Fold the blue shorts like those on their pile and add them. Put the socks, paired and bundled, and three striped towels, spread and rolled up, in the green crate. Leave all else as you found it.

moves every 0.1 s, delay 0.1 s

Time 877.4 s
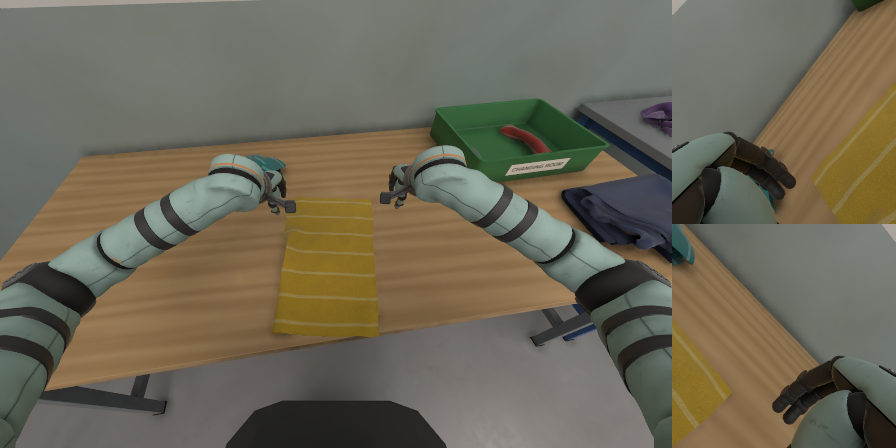C551 R533605358499599514494486599035t513515605i518563605m503563605e596582288 L466605354501599514493514401035t512484604i518437606m503437605e401583288 E500542

R486507510498501500500 L500507517498500500500
R483510513498501500500 L501510521498499500500
R483512513498502500500 L501512521498499500500
R484513512498502500500 L502513519498500500500
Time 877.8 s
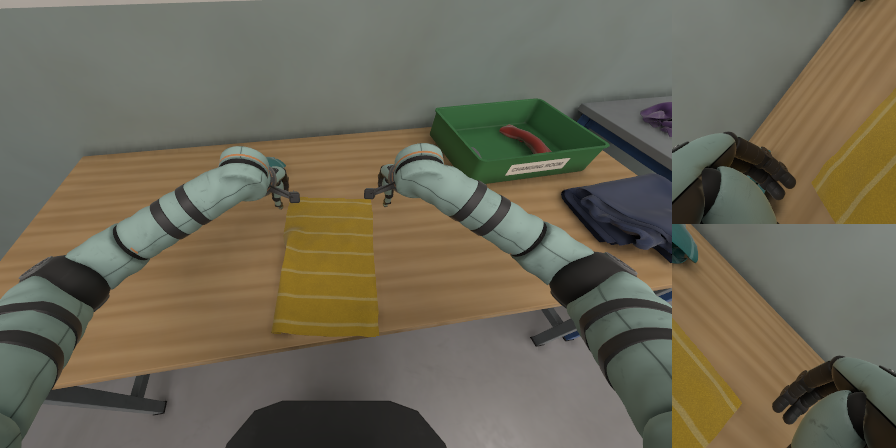C551 R527609364499599511495489599035t513515605i518563605m503563605e589583292 L466609362501599511494511401035t512484604i518437606m503437605e405583290 E500542

R486515512498502500500 L503515518498500500500
R488517511498502500500 L504517516498499500500
R490519510498502500500 L505519514498499501500
R491520510497502500500 L505520511497499501500
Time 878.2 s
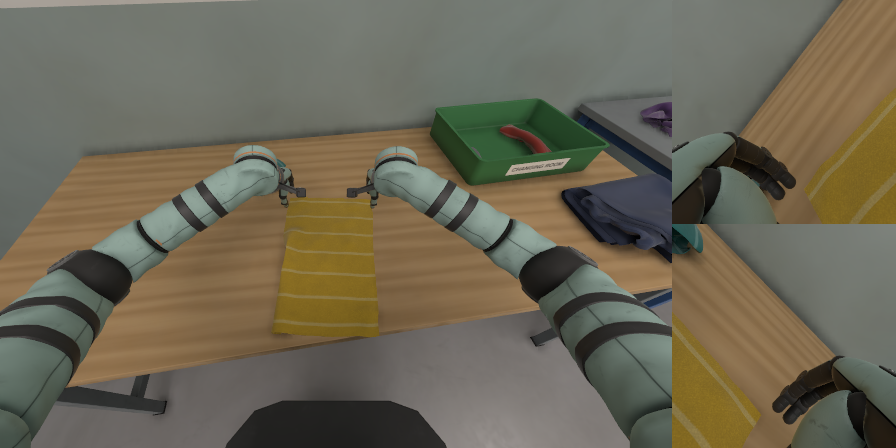C551 R521617369500600507499493600035t513515605i518563605m503563605e580584295 L468617370500600506494506400035t512484604i518437606m503437605e411584293 E500542

R493521509497502500500 L505521509497498500500
R495522507497502500500 L506521507497498500500
R497517504497501500500 L505516504498498500500
R499510502498501500500 L503511501499499500500
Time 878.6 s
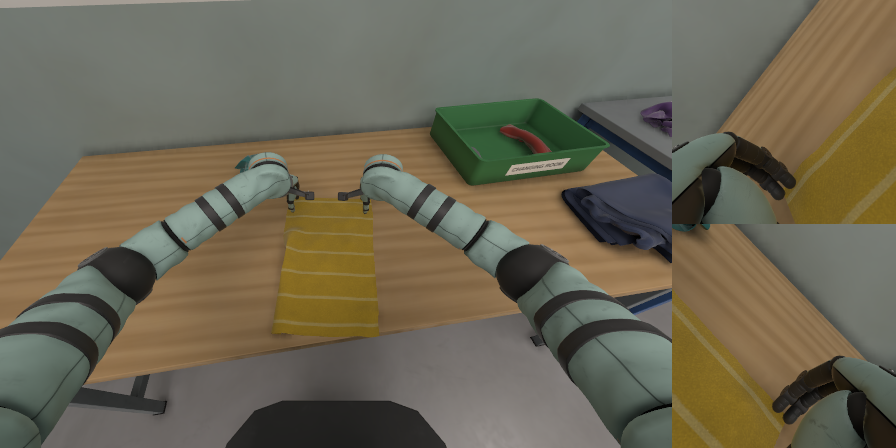C551 R518627373500600501502499600035t513515605i518563605m503563605e572586296 L470627374500600501497501400035t512484604i518437606m503437605e418585295 E500542

R500504500 L501505499
R500500499 L500500499500500500500
hold
hold
R500499499 L500499499
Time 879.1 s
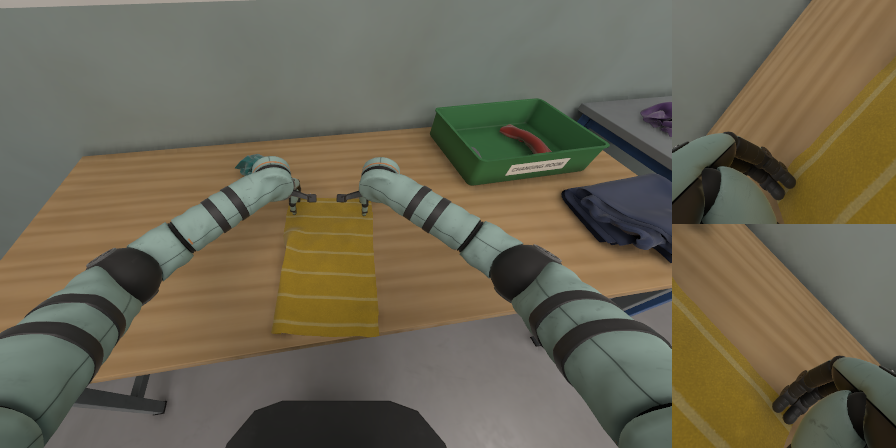C551 R518630374500600500502500600035t513515605i518563605m503563605e570586297 L470629375500600500497500400035t512484604i518437606m503437605e420586295 E500542

R500502499 L500502499
R501505499 L500505498
R501505499 L500505498
R500503498 L501503499
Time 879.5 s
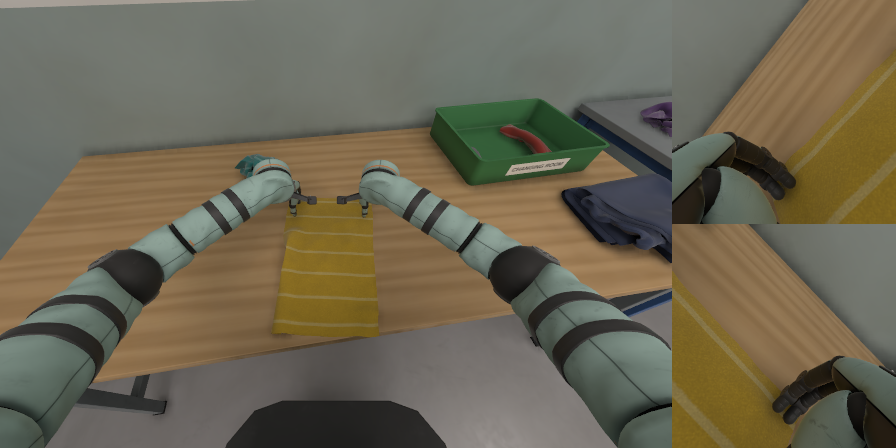C551 R518632374500600500502500600035t513515605i518563605m503563605e570587296 L470632375500600500498500400035t512484604i518437606m503437605e420587295 E500542

hold
R500499499
R500499499
R500500499 L500499499
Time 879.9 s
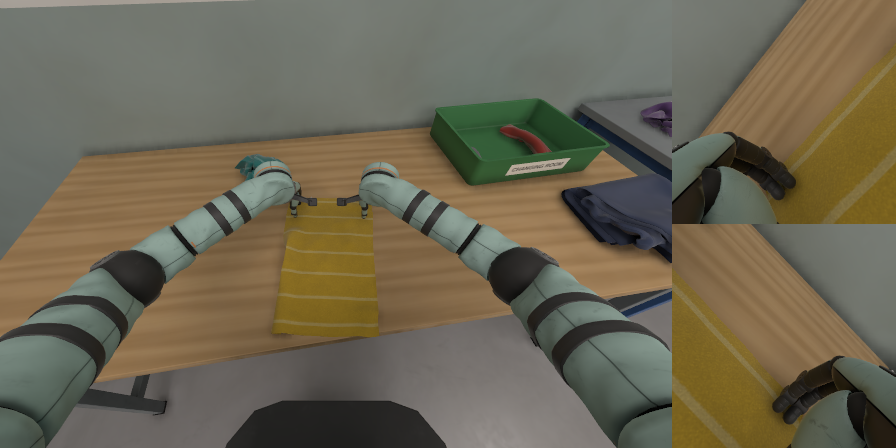C551 R518632374500600500502500600035t513515605i518563605m503563605e570587296 L470632375500600500497500400035t512484604i518437606m503437605e420587295 E500542

R500502499 L500500499
hold
R500501498t500501499
L500499499
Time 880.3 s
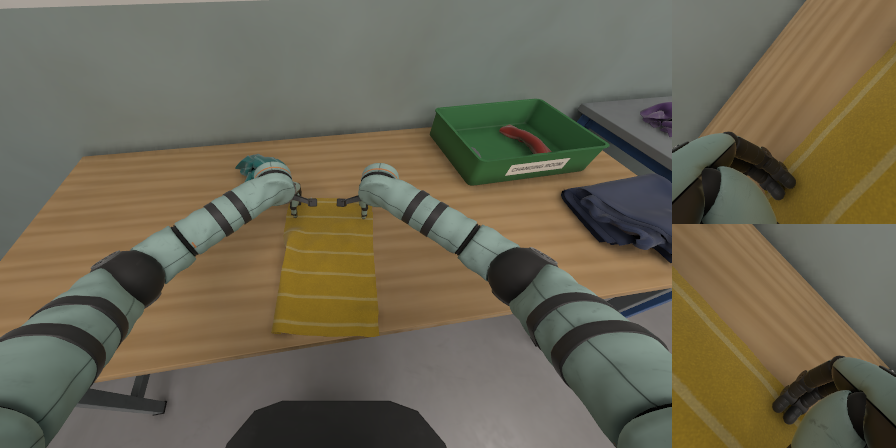C551 R518633374500600500502500600035t513516605i518563605m503563605e570587296 L470633375500600500497500400035t512484604i518437606m503437605e421587295 E500542

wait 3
L500500499i500500499
R500501499
R500502499 L500500499
L500501499
Rt500501501
Rm501500501
hold
Li500500501
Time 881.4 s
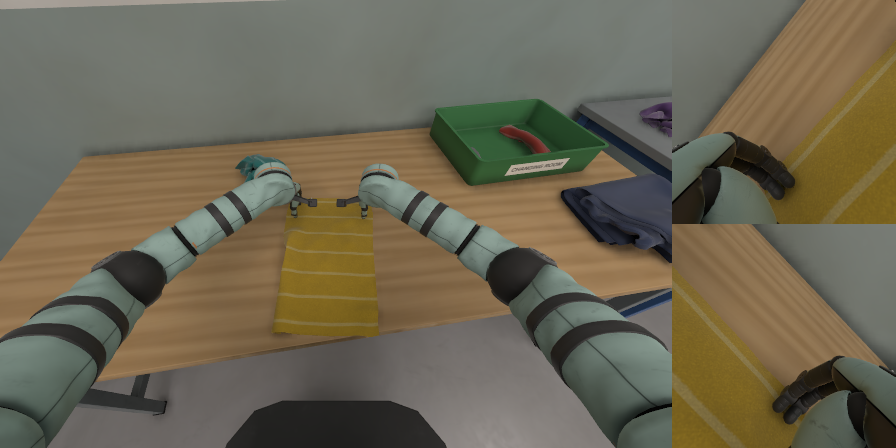C551 R518633374500600500502500600034t513516605i518563605m504563605e569588297 L470633375500600500497500400034t513484604i518437605m503437605e421587295 E500542

R500502499
hold
Rt500505500i500497500m500497500 Lt500498500i500502500m500502500
Rt500507500i500495500m499495500 Lt500496500i500505500m500505500
R500501499i500495500m499495500
Rt500507499i500495500m500495500 Lt500496500i500505500m500505500
Rt500507499i500495500m500495500 Lt500496500i500506500m500505500
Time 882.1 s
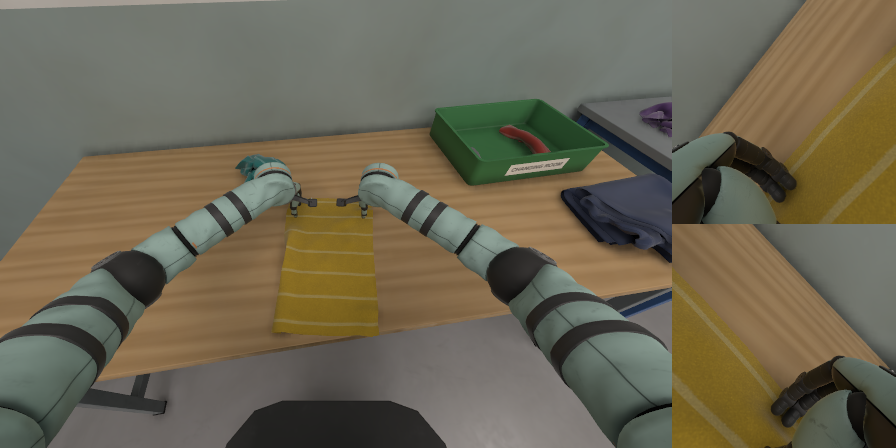C551 R518633374500600500502500600027t512519605i518559605m503558605e569587297 L470633375500600501497501400029t513482604i518440606m503441605e421587295 E500542

R501502499i500495500m500495500 Lt500496500i500506500m500505500
Ri500495500m500495500 Lt500496500i500506500m500505500
Rt500504500i500495500m500495500 Lt500496500i500507499m500505500
Rt500504500i500495500m500495500 Lt500495500i500507499m500505500
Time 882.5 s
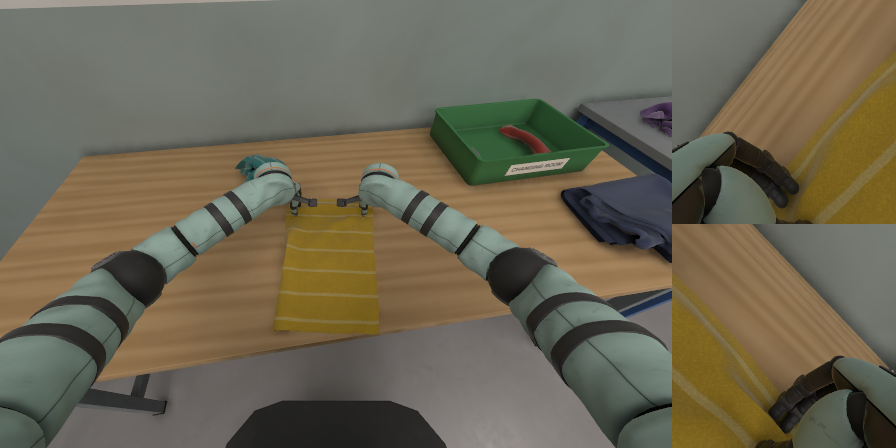C551 R518633374500600500502500600016t512525604i518554605m503553605e569588296 L470633375500600501497501400021t513479604i518445606m503446605e421587295 E500542

Rt500504500i500494500m500495500 Li500506500m500505500
R500502499t500505500i500494500m500495500 Lt500495500i500505500m500505500
Rt500505500i500494500m500495500 Lt500494500i500505500m500505500
Rt500505500i500494500m500495500 Lt500494500i500507500m500505500
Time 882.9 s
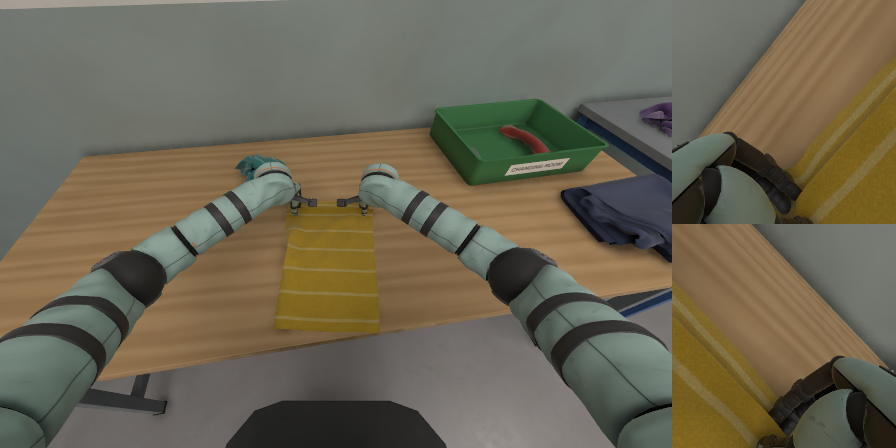C551 R518633374500600500502500600008t512528605i518548606m503548605e569588297 L470633375500600500497500400013t512476605i518450606m503451605e421587295 E500542

R500503499t500506500i500494499m500495500 Lt500493500m500505500
Rt500506500i500493498m500494500 Lt501492499i500508498m500505499
Rt500503499m500496499 Lt501496499i500508498m500506500
R500503499t501513496i499490497m501495498 Lt501491497i499506498m500503498
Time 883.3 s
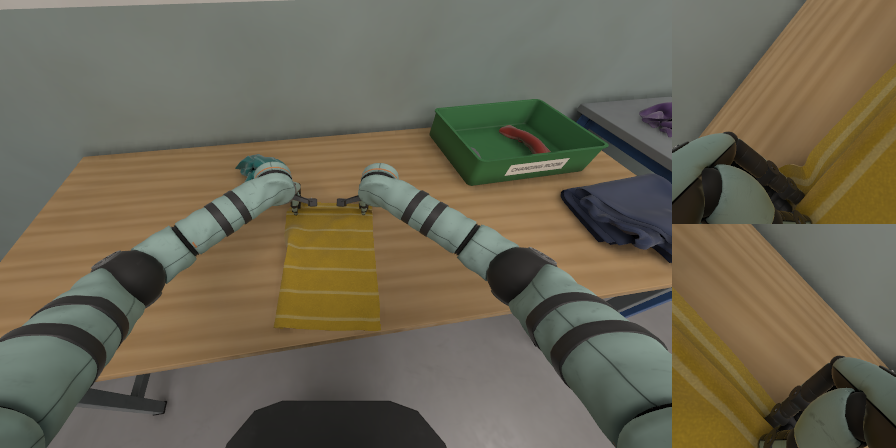C551 R518633374500600500502500600000t512530606i518543606m503543606e569587297 L471633375500600500497500400005t512473606i518456606m503456606e421587295 E500542

R500502498t503523491i497485493m501492496 L499501499t502481494i498510496m501506497
R500502498t504530486i497481490m501490494 Lt503473489i497515493m501508495
Lt502473489i498517492m501509495
Ri496482491 L499502499
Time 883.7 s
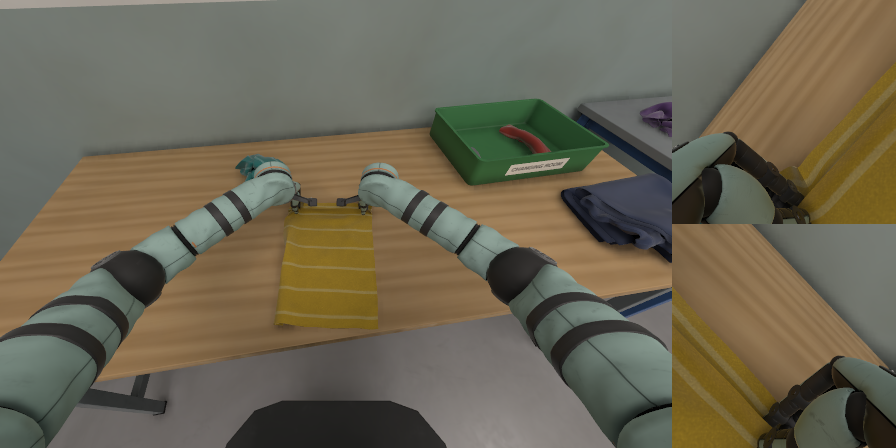C551 R518633374500600500502500600000t513531606i519542605m504542606e569587297 L470632375500600500497500400000t513470605i518458605m504457606e421587295 E500542

Rt503529487
L500502499t502474488
Ri497481490 L500501499
hold
R501503499
L499502499
R500502499
hold
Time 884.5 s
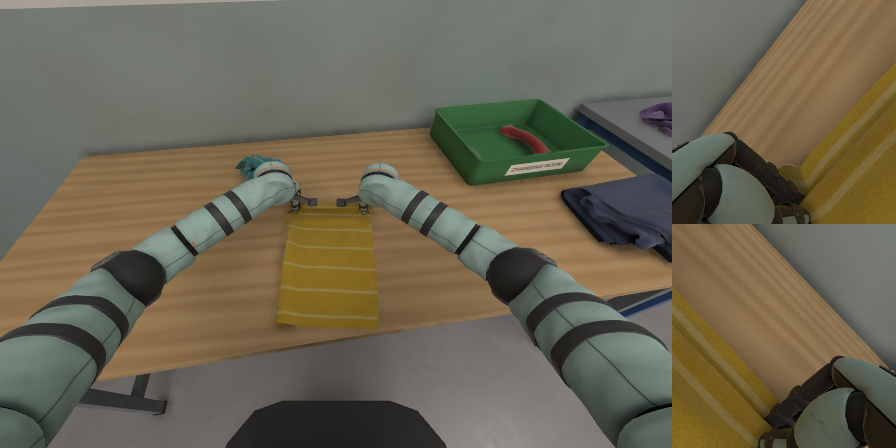C551 R518633374500600500502500600000t512531605i519542605m503542606e569588297 L470632375500600500497500400000t514469605i518458605m505458605e421587295 E500542

hold
hold
hold
L500501499
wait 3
R504495499502500500500 L503494499501499500500
R508486500504499500500 L506486499503499500500
R512474500505498500500 L509475499505500500500
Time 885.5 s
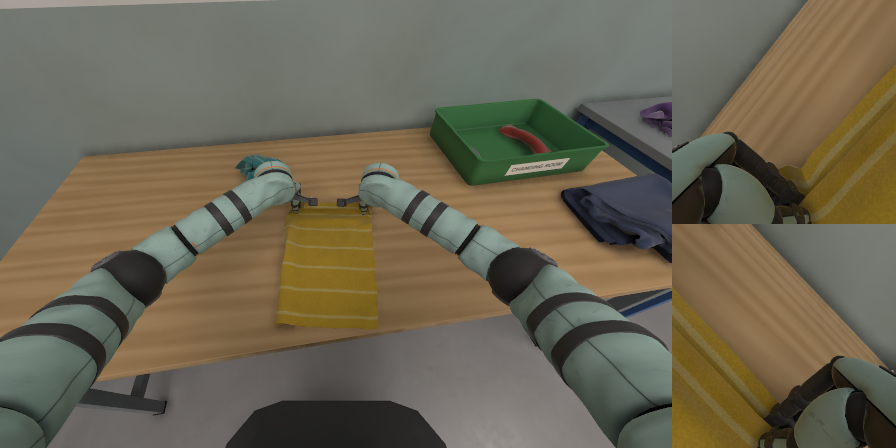C551 R518632374500600501502499600000t513531605i519542605m503542606e570588296 L471632375500600501498501400000t514469605i518458605m505459605e421587295 E500542

R513466499507498500500 L510468498507500500500
R510463499509498501500 L507465497508500500500
R506462499509498500500 L503463498509500499500
R503462500510499500500 L500463500511501499500
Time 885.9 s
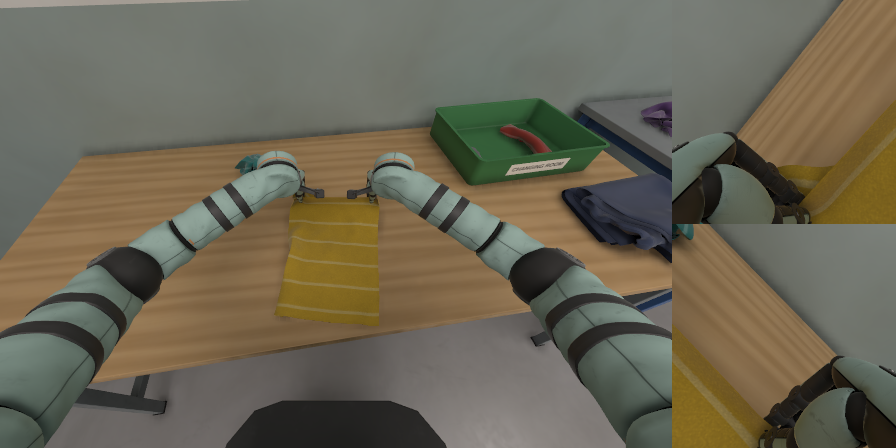C551 R522622374500600510500490600000t513531605i519541605m503542606e578586295 L475621375500600509498509400000t514469605i518458605m505459605e420585295 E500542

R502463501512499500500e510491501 L499464502512501500500
R501463503512499500500e509490502 L499463503512501500500
R501463504512499500500m501491495 L498462504512501500500
R501463504512499500500 L498463504512501500500e493489503
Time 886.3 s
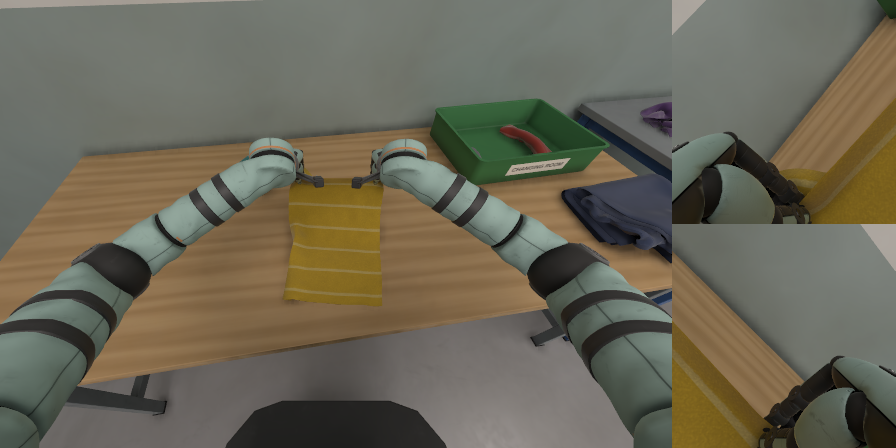C551 R523604376499596528497472596000t513531605i519541605m503542606e582582295 L475603376501596528497528404000t514469605i518458605m505459605e417583296 E500542

R501463504512499501500 L498463505512501500500e494488503
R501463505512499501500 L498463505512501500500e496489503
R501463506512499500500 L498464506511501499500e497490503
R501463507511500500500 L498464507511500499500e498490504
